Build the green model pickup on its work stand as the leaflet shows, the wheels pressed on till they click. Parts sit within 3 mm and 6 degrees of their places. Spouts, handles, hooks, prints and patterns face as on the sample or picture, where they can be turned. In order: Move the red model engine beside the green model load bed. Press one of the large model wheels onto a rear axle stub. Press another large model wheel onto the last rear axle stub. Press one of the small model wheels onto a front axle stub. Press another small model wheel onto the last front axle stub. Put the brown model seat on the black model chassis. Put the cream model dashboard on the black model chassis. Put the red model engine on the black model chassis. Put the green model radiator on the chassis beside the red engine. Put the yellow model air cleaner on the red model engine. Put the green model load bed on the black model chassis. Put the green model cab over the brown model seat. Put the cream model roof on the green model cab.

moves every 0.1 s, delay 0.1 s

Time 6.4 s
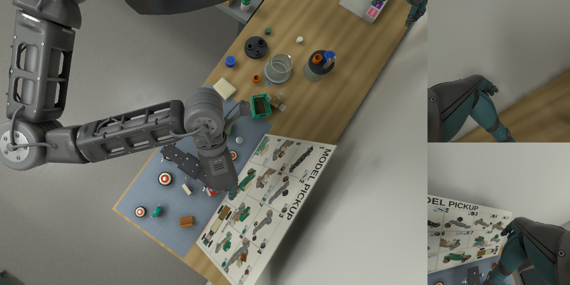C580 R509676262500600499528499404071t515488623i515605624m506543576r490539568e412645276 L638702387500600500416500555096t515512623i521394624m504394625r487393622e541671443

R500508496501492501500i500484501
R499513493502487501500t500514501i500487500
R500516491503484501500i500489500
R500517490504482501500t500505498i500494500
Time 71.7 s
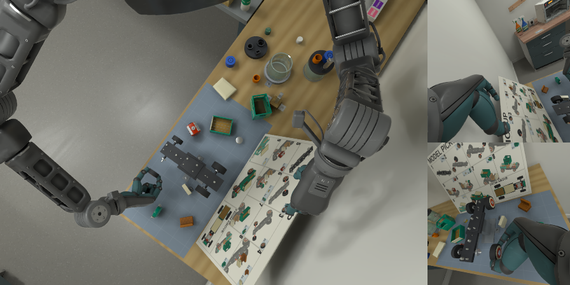C580 R455735265522552583571549450019t515523624i515569625m506545563r490543555e382649296 L545659252501600500531499595035t515488624i515419625m507456574r490460566e590667333

R504500507
hold
hold
hold
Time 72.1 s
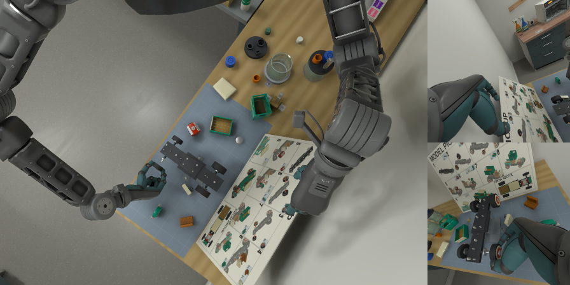C580 R458736269522551583571550450019t515523624i515569625m506545563r490543555e381649297 L545659252501600500531499595035t515488624i515419625m507456574r490460566e590667333

R503500503
R505500506501501499500
R505500507
R503500504
R502500502
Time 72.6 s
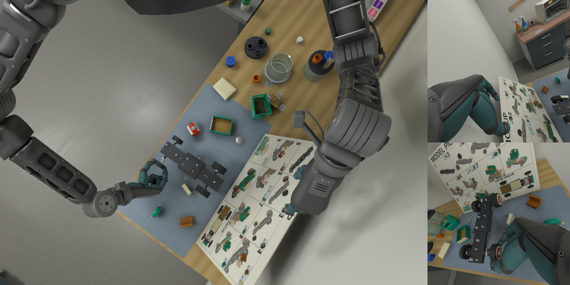C580 R459736271523550583571549450019t515523624i515569625m506545563r490543555e380649297 L545659252501600500531499595035t515488624i515419625m507456574r490460566e590667333

R502500503
R502500504
R503500504
R503500504
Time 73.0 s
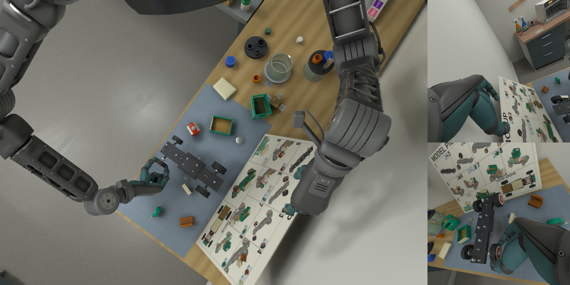C580 R460736273523550583571549450019t515523624i515569625m506545563r490543555e380649297 L545659252501600500531499595035t515488624i515419625m507456574r490460566e590667333

R502500504
R501500502
hold
hold
